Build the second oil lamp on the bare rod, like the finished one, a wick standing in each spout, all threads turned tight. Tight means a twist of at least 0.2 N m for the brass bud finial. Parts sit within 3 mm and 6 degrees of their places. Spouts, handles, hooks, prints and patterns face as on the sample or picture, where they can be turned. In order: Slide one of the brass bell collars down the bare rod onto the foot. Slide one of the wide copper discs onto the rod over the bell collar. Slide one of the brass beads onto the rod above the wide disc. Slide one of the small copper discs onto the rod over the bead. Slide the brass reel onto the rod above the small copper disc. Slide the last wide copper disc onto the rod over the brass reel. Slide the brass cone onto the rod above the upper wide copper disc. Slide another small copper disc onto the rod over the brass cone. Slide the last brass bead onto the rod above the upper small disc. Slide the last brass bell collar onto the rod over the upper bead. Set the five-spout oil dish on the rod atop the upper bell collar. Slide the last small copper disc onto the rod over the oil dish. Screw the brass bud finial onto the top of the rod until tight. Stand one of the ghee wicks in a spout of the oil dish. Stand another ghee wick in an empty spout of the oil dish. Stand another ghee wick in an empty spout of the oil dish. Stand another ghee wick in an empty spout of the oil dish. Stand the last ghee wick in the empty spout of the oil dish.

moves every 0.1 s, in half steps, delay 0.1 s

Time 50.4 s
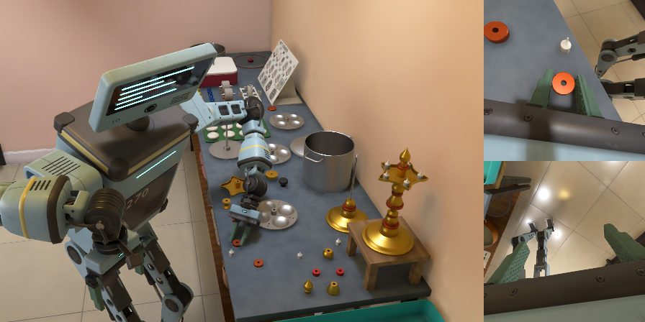C531 R436693435499600500446500416110e359634438 L497782570468568434410499543032e509700668

L513446501500496500500
L530432511500492500500
L552430521500488500500
L570440529500482500500
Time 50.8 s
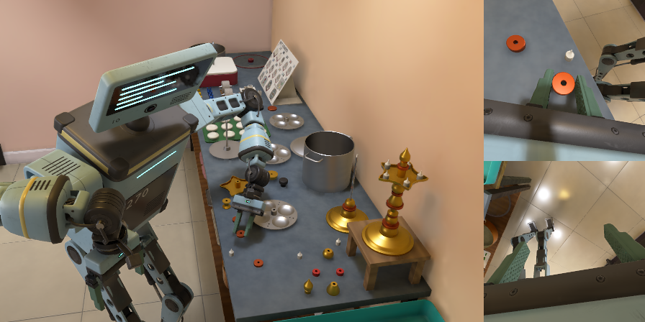C531 R436693435499600500446500416110e359634438 L504769572472569433408500538032e506690673

L582446532500478500500
L586450534500478500500
L586450534498478499500
L584450533498478499500
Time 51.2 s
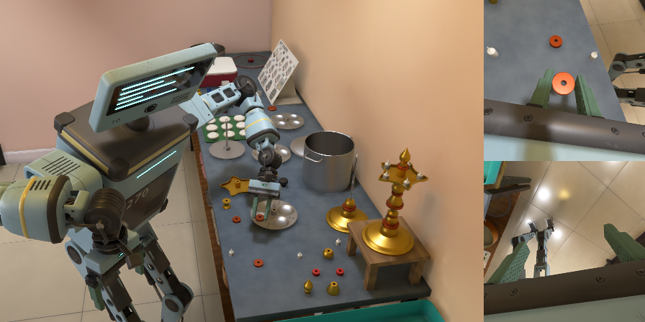C531 R436693435499600500446500416110e359635438 L522757579484568429402500522032e501681678

L586450534500478500500
L587450536500478500500
L585450536500478500500
L585450536500478500500
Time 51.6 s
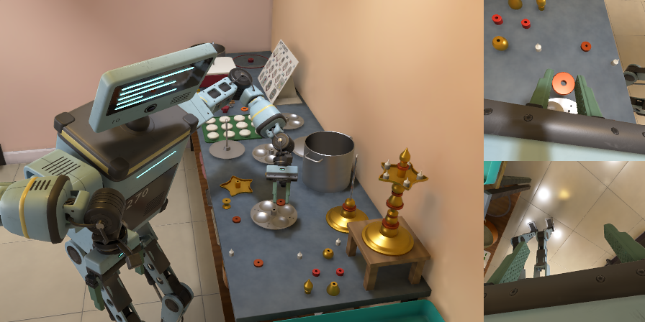C531 R436693435499600500446500416110e359635438 L541746587496568427400500506032e498676680

L583450535500478500500e494500504
L585450536500478500500
L585450536500478500500
L585452536500476500500
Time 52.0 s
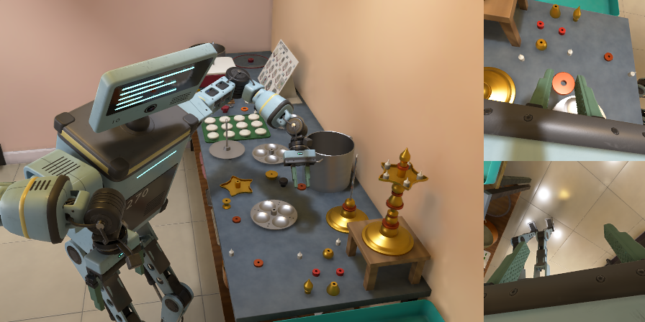C531 R436693435499600500446500416110e359635438 L560735595508568427401499489032e497676680

L584452533501476498500
L585450536501478498500
L584450537500478500500
L585450536500478500500
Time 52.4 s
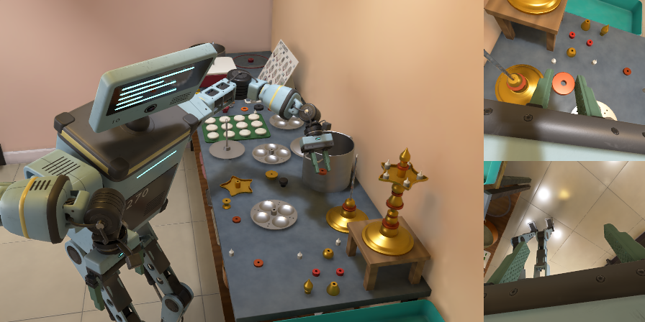C531 R436693435499600500446500416110e359635438 L577725602519569430403500474032e499677679

L583452535500478500500
L579452533500478500500
L566460529501482498500
L548472521501488498500
